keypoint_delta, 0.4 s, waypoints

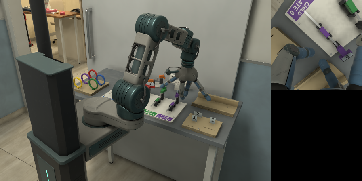R 250 584 1103, 0 100 1, 52 -1 86, 20, tips 0 -19 157, 124 0 138, 0 19 157, -124 0 138. Base. Camera 682, 0 45 89, 100 -1 0

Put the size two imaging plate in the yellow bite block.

R563523435502499501498500494t500499500i500500500m500500500r500500500 B500500500
